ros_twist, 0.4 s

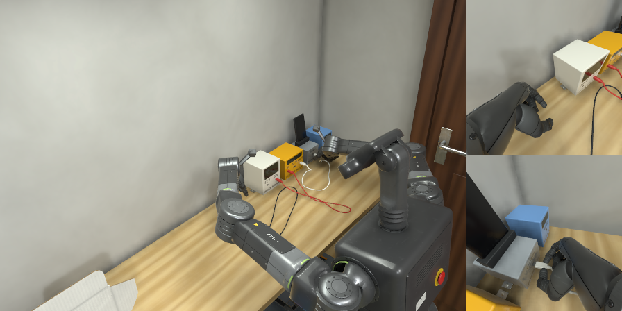R 644 -559 27, 62 7 -78, 0 -100 -9, 2, tips 17 34 106, 18 57 107, 6 45 63, -10 43 56, -22 42 51. L 658 -95 94, -21 -33 -92, -95 27 12, 14, tips 15 -27 124, 15 -68 125, 6 -43 74, -10 -40 66, -22 -39 60. Base. Camera -257 757 1012, 64 -57 -52, -70 -71 -7

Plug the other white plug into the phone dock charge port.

right_twist: {linear: {x: 0.000, y: 0.002, z: 0.002}, angular: {x: 0.14, y: 0.02, z: 0.05}}
right_gripper: {position: 0.000}
right_thumb: {thumb_x: 0.002, thumb_y: 0.013, thumb_z: -0.008}
right_index: {index_x: 0.002, index_y: -0.010, index_z: -0.009}
right_middle: {middle_x: 0.000, middle_y: 0.000, middle_z: 0.000}
right_ring: {ring_x: 0.000, ring_y: 0.000, ring_z: 0.000}
right_little: {little_x: 0.000, little_y: 0.000, little_z: 0.000}
left_twist: {linear: {x: 0.000, y: 0.000, z: 0.000}, angular: {x: 0.00, y: 0.00, z: 0.00}}
left_gripper: {position: 0.014}
left_thumb: {thumb_x: 0.000, thumb_y: 0.000, thumb_z: 0.000}
left_index: {index_x: 0.000, index_y: 0.000, index_z: 0.000}
left_middle: {middle_x: 0.000, middle_y: 0.000, middle_z: 0.000}
left_ring: {ring_x: 0.000, ring_y: 0.000, ring_z: 0.000}
left_little: {little_x: 0.000, little_y: 0.000, little_z: 0.000}
cmd_vel: {linear: {x: 0.000, y: 0.000}, angular: {z: 0.000}}
